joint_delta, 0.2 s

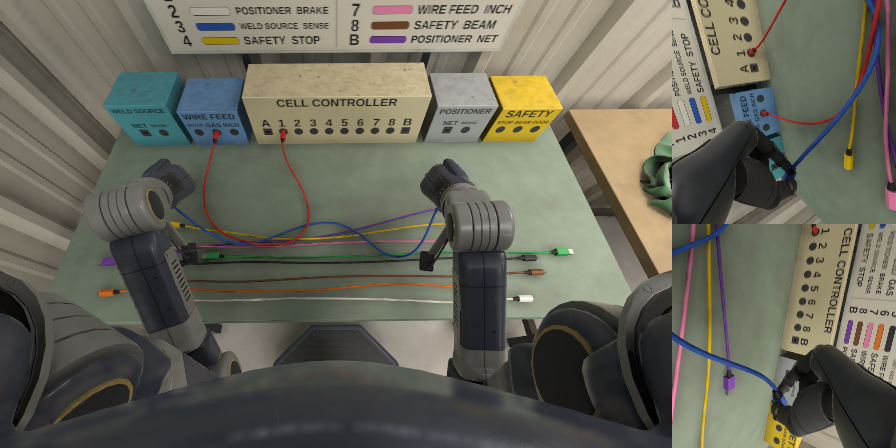R joints 9 -7 -16 132 -16 -75 -55, 417 -244 131, 38 -65 -66, 79 60 -14, 3, tips 15 35 124, 16 61 125, 6 44 64, -10 43 58, -21 41 52. L joints -27 0 44 129 -4 -82 -70, 406 356 131, 22 72 -65, -84 48 25, 2, tips 14 -34 125, 16 -58 127, 7 -45 63, -10 -43 56, -22 -42 51. Torso joints 620. Base. Head 0 63. Camera 95 0 620, 45 0 -89, 0 -100 0

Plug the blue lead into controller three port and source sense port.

R463577463456514462499497t501508498i501493498m500500500r499500500l500500501 L557604531446558474327498t502483495i502520493m500501501r500500500l501501500 B500500500
